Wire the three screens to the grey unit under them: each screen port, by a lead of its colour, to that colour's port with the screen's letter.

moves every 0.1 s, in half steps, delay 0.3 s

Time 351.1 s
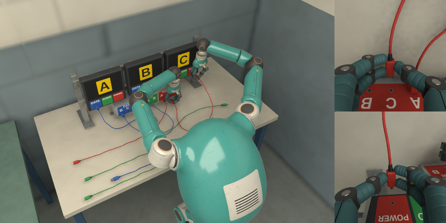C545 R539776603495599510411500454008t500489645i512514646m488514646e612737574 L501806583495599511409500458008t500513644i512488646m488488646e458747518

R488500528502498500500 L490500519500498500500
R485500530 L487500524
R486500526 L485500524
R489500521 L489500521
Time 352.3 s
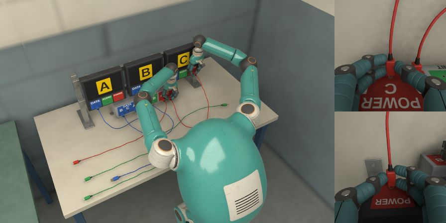C545 R535776612495599511412500453008t500489645i512513646m488514646e604738576 L496806591495599510410500457009t500513645i512487646m488488646e463748520

hold
hold
hold
hold
hold
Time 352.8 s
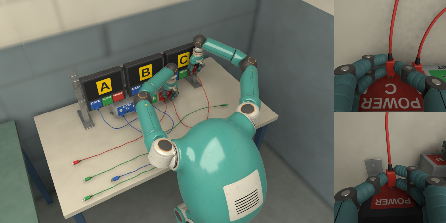C545 R535776612495599511412500453008t500489645i512513646m488514646e604738576 L496806591495599510410500457008t500513644i512488646m488488646e463748520

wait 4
R496500509t500521489i500479490m500481491 L492502508t500478489i500519491m500518492
R493502514t500530482i500472485m500474487 L488502511t500470481i500526486m500525487
R490502517t500531481m500473486 L485504514t500469480i500527485m500526486
R488504519t500532480 L482504519t500469480m500527486
R489506521 L480504519i500528485
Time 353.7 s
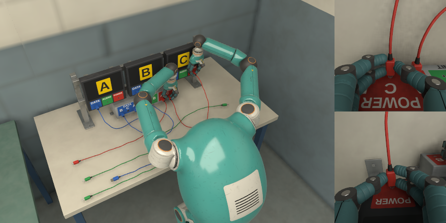C545 R535776612495599511412500453008t500489645i512513646m488514646e604738576 L496806591495599510410500457008t500513644i512488646m488488646e463748520

R489506521t500533478i500473486m500474487 L481506517
hold
L483506514
hold
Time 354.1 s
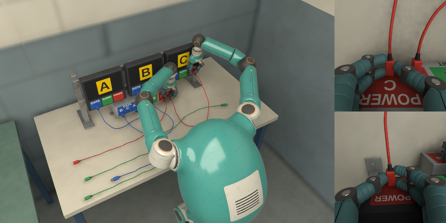C545 R534776613495599510412500453007t500489645i512513646m488514646e602738577 L495806592495599510409500458007t500512644i512487646m488488646e465749520

hold
R493502514t500518491i500486494m500486494 L490504509t500484492i500515494m500515494
R498500507t500500501i500499500m500499500 L497502505t500501500i500501500m500501500
R499500504t500499500i500501500m500501500 L499500502t500501500i500499500m500499500
R499498502t500497500i500502500m500503500 L500496498t500502500i500497500m500497500
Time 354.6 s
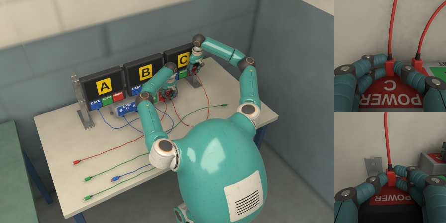C545 R534776614495599510412500452007t500489644i512513646m488514646e601738577 L495806592495599510409500458007t500512644i512487646m488488646e465749520

R500488498t500497499i500503500m500504500 L503480489t500503500i500496500m500496500
R502478491t500491500i500508500m500509500e507482494 L510460473500498500500t500508500i500492500m500491500
R509476477t500486500i500513500m500515500 L523450443500492500500t500513501i500488500m500487500e465464484
R515482461500502500500i500511500 L535450415500484500500e457458477
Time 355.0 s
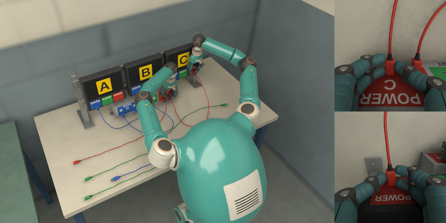C545 R534775613495599510412501453013t500486645i512515646m488516646e603738577 L495805592495599510410500457013t500515644i512485646m488485647e464748520

R519488452500510500500m500506500 L540446402500478500500t500507501e461456476
R520500448500520500500t500497500m500500501 L539450396500474500500e465460475
R520502446500526500500m500498500 L521454390500472500500t500502500e460464473
R519502442498528500500e519494493 L499462387498472499500e450466463
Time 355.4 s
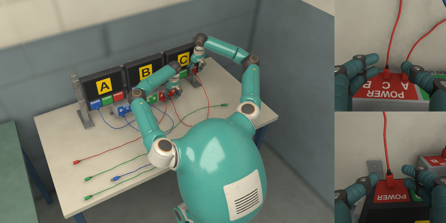C545 R537771607495599511411500454038t500473645i512527646m488529646e606734575 L501794578494599511414500450036t500526645i512474646m488473647e457741516

R516504440498530500500e527500491 L462478392498472499500t500501500
R515508443498530500500e521500493 L431494401498472499500
R509508442498528500500 L414502410498472499500
R505510443500528500500 L407506413498472499500
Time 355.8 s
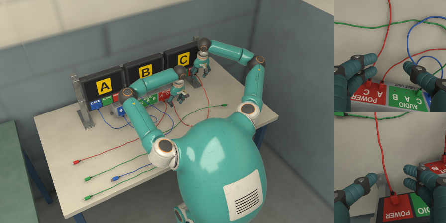C545 R541771595497599512404500473040t500471645i512528646m488528646e613733573 L504785554492599510426501433040t500529645i512472646m488472647e447733510

R502514442500530500500 L406508416498472500500
R499516443498530500500 L406510416498470500500
R495518444498530500500 L408508417498472500500e438498387
R491520445498530500500 L408508417498472500500e448494377
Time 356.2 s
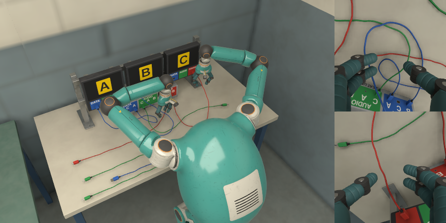C545 R543773582499599513400499495040t500471645i512528646m488528646e617733572 L485785534491599508441501419040t500529645i512472646m488472647e429732493

R491520445500528500500 L408508415498472500500
R491520445500528498500 L408508415500472500500
R489522445498530499500 L408506417500472500500
R489522445498530500500 L408506417498472500500
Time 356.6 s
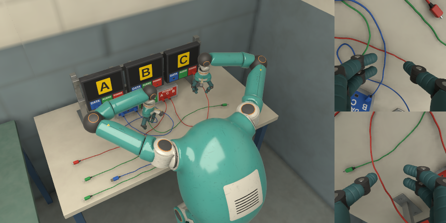C545 R542777569501599512402499517040t500471645i512528646m488528646e615732572 L464787515490599506460501408040t500529645i512472646m488472647e414732468

R491522445500530500500 L408506417498472500500
R491520445500530500500 L408506417500474500500
R489520445500530500500 L406508418500474500500
R489522445500530500500 L406508418500472500500
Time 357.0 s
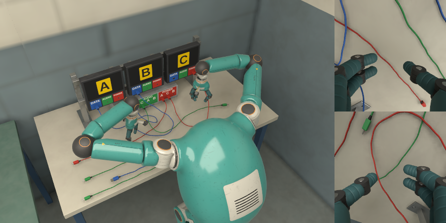C545 R540782557504599511408499539040t500471645i512528646m488528646e609732574 L444789497489599503481501402040t500529645i512472646m488472647e410732435

R491522445498530500500 L406506418500472500500e555498402
R491520445499528502500 L408506417498472500500
R489522447500528502500 L408506419498472500500
R489524447500530500500e451492500 L406508418500472502500
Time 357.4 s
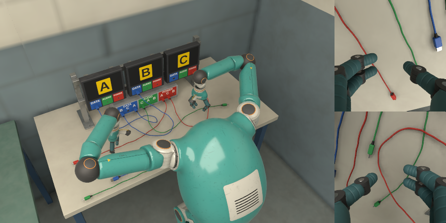C545 R537787545506599511419499559040t500471645i512528646m488528646e600732575 L423791478489599502502502400040t500529645i512472646m488472647e420730406

R490524451500530500500 L406508418500472502500
R492524457500530500500 L408508419500472500500
R492526465498530500500 L413514422500472500500e518500481
R493526473498528500500 L421522429498474500500e506506490
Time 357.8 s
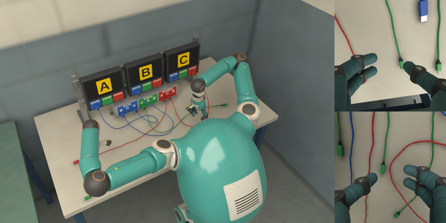C545 R535792533508599509434498575040t500471645i512528646m488528646e590731576 L402792460489599500523502403040t500529645i512472646m488472647e431729391

R497524478500518500500 L440530447499480502500
R498520484500508502500 L461532468500486502500
R500512492 L484520485500492500500
L497508495
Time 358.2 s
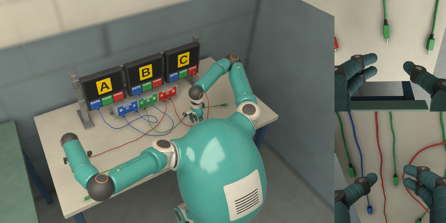C545 R534798525509599507451499587040t500471645i512528646m488528646e581731575 L384796443491600497542501409040t500529645i512472646m488472647e435729387

hold
hold
B499500500
B491497500
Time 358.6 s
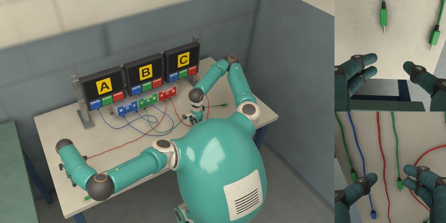C545 R534800524508599507453498588040t500471645i512528646m488528646e578733575 L380800440491599497547501412040t500529645i512472646m488472647e435729387

B477491500
R505498497500500500500 L505496497500500502500 B463486500
R507498494 B457484500
B460485500
B471489500
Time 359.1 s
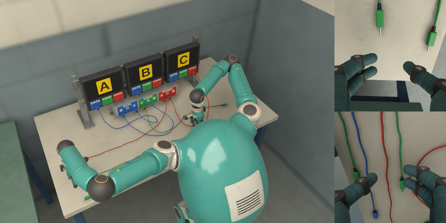C545 R536800521509599506453499588040t500471645i512528646m488528646e582733572 L383801438491600496546501411040t500529645i512472646m488472647e438729384

B487495500
hold
hold
hold
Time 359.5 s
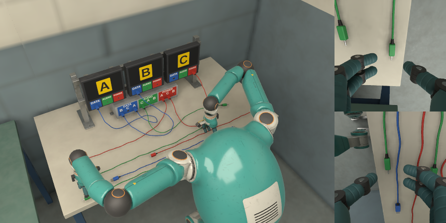C545 R551800508508599507453498588040t500471645i512528646m488528646e596733560 L398800425489599497547502412040t500529645i512472646m488472647e452729372

hold
hold
R500500500
hold
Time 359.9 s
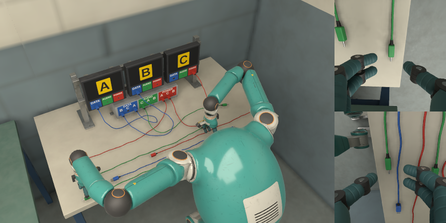C545 R551800509509599506453499588040t500471645i512528646m488528646e596733560 L398800425490599497546502411040t500529645i512472646m488472647e452729372

hold
R502516500t500503500i500497500m500497500 L502514500t500497500i500502500m500503500
R502530500t500504500i500495500m500496500 L502528501500498500500t500495500i500504500m500505500
R501536498m500496500 L503534503m500505500
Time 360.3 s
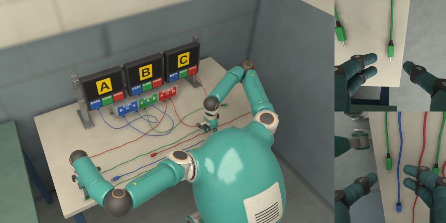C545 R551800509509599506453499588040t500471645i512528646m488528646e596733560 L398800425490599497546502411040t500529645i512472646m488472647e452729372

R500536500t500504500i500495500m500496500 L503534503500498500500t500495500i500504500m500505500
R500538500t500504500i500495500m500496500 L502536501500498500500t500495500i500504500m500505500
R502538500t500504500m500496500 L502536501500498500500i500504500m500505500
R500530500t500504500i500495500m500496500 L500530500t500496500i500504500m500505500
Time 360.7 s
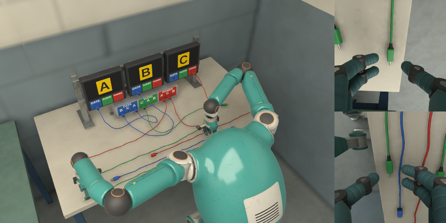C545 R551805508509599506453499588033t500475645i512524646m488525646e595736561 L398805425490599496547502412033t500525645i512475646m488476647e452729372

R500520500t500504500i500496500m500496500 L500518498t500496500i500504500m500505500
R500510500t500504500i500495500m500496500 L500508500t500496500i500504500m500505500
Rt500504500m500496500 Lt500496500i500504500m500505500
Rt500504500i500496500m500496500 Lt500496500m500505500
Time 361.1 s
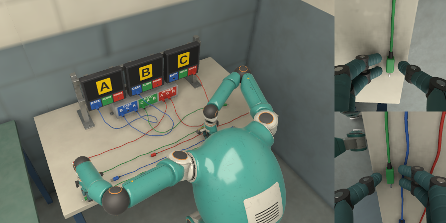C545 R552813508509599506452499588024t500479645i512520646m488520646e593742562 L399812426490599496548501413023t500520645i512479646m488481647e450729374

Rt500504500m500496500 Lt500496500i500504501m500505500
Rt500504500i500496500m500496500 Lt500496500m500505500
Rt500504500m500496500 Lt500501500i500504500m500500499
Rt500499500i500496500m500501500 Li500505500m500500499
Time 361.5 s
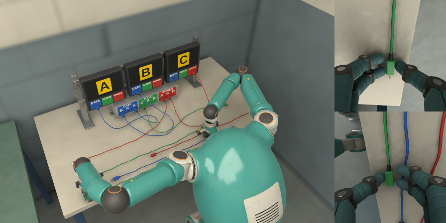C545 R551814508508599507453498588015t500484645i512517646m488516646e593742562 L399813426490599496549502413014t500515645i512483646m488486647e450729374

Rt500502499i500499500m500498499 Li500505500
Rt500508496i500495498m500493497 Li500505500
R500500500500498498500t500514494i500491497m500489496 L500498498i500505500
R493478504500488498500t500519491i500486495m500485494 L503474503498510500500i500503500
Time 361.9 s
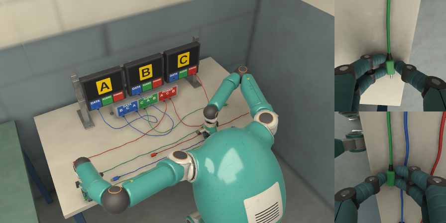C545 R551814508508599507453498588011t500487645i512515646m488514647e593742562 L399813426490599497549502413012t500515646i512485647m488487647e450729374

R480452513500478500500i500485494m500485493 L506446515500522500500t500492497i500504498m500505498e508504490
R462438530500468500500t500512495i500490497m500489496 L517430543500532500500t500486494i500508495m500509496e498506499
R447438546500460498500t500511495 L528426572498540500500t500490496i500506497m500507498e485504514
R442454551500456498500 L529440579498544500500t500489496i500508497m500508498
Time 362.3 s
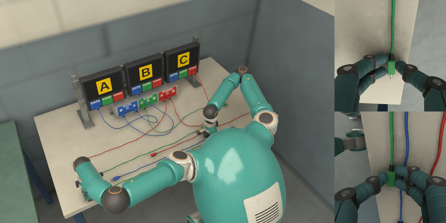C545 R551812509508599507449498586008t500489644i512514646m488513646e593741562 L399811426490599496546502411011t500516646i512489647m488487646e450729374

R448472548500458500500i500490496 L525456568500542500500t500488495i500510496m500509497
R467486526500474500500 L513476538500526500500t500487494i500511495m500510495
R492496508500490500500 Lt500487494i500512495m500511495
R500500500 L500500500
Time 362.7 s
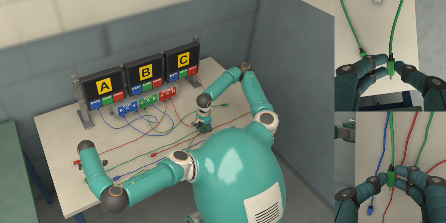C545 R540800517507599509427499569008t500489644i512514646m488513646e594735560 L404796439488599499519501402008t500514645i512488646m488489646e448730376

hold
B501501500
B506505500
B514513500
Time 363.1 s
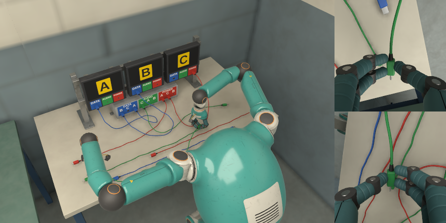C545 R536798521506599510419499559008t500489644i512514646m488513646e593735560 L406793444488599500507501400008t500513645i512489646m488489646e446730378

B521521500
L493506504500500498500 B526526500
L496502501 B526525500
B521521500
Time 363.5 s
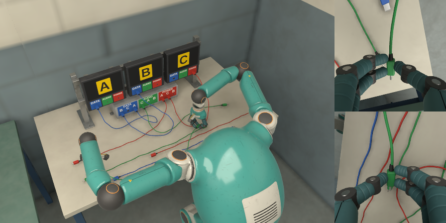C545 R534798522505599510419498559008t500489644i512514646m488513646e590735562 L403792445488599501507501400008t500513645i512489646m488489646e443730379

B513513500
hold
hold
hold
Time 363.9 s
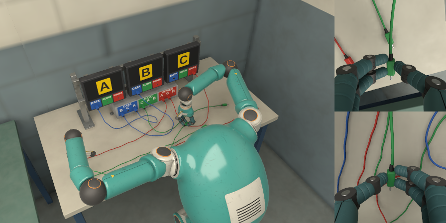C545 R518798527506599510420499559008t500489644i512514646m488513646e575735566 L387793450489599500507501400008t500513645i512489646m488489646e428730383

hold
hold
hold
hold
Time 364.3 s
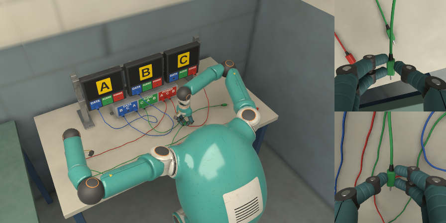C545 R517798527505599510420499559008t500489644i512514646m488513646e574735566 L387792450489599500507501400008t500513645i512489646m488489646e427730384

R485492508500482500500 L516492525500518500500
R467486518500462500500 L532484554500538500500
R451480526500456500500 L544478580500544500500
R440474533500454500500 L554474596500544500500
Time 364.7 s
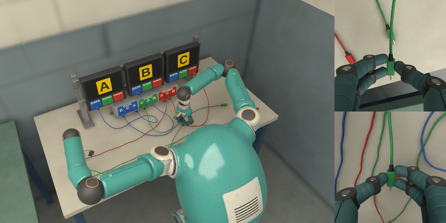C545 R517798527506599510420499559008t500489644i512514646m488513646e574735566 L386793450489599500507501400008t500513645i512489646m488489646e427730384

R433470537500454500500 L560470605500544500500
R427472540500456500500 L561470607500542500500
R426478545502456500500 L561470607500542500500
R428490550502454500500t500512495i500489495e462500489 L561470607500544500500
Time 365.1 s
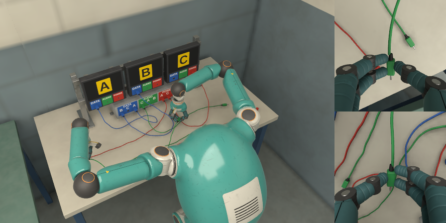C545 R507793533503599511405499532008t500489644i512514646m488513646e569736566 L396788467489599504477501403008t500513645i512489646m488489646e421731392

R431506556500454502500t500514493i500487494m500487494e467508490 L561470607500544500500
R436520559500454502500t500516492i500486494m500485494 L557470610500542500500e478500614
R444538559500454500500t500517492i500485494 L548474614500542500500e489494618
R452548559500456502500 L535480619500544500500
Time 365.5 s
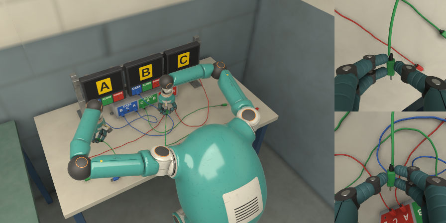C545 R491789542500599512400500498008t500489644i512514646m488513646e561736563 L409781490491599507446500416008t500513645i512489646m488489646e411732412

R462552555500456502500t500519490i500486494m500485493 L514488618500544500500t500486494m500512495
R467548549502458501500 L499494613502540500500
R473544542502472501500 L489500589502528501500t500484493i500514495m500513495
R481536531500488500500t500516492i500488495m500487494 L484502563502514501500t500482492i500515494m500515494
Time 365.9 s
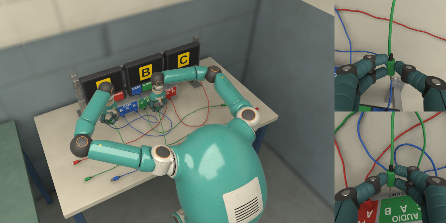C545 R478796555496599510406500465007t500489644i512514646m488512646e554742561 L420775516493599509422500438008t500513645i512489646m488489646e408732439

R490520517500496500500t500513495i500490497m500489496 L487502532t500481491i500516493m500515493
L496500509t500486494i500511495m500511495
Rt500513494 Lt500487495
hold
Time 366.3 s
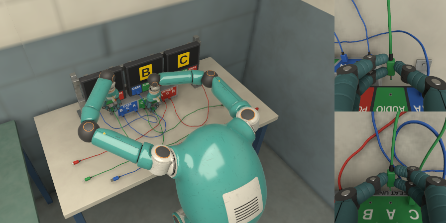C545 R472806565494599509416500446007t500489644i512514646m488512646e551748560 L419775536495599510410500457007t500513645i512489646m488489646e411734458

hold
R493500512 L492502508
R487498524500498502500 L485502516498500500500
R484498527 L485502522
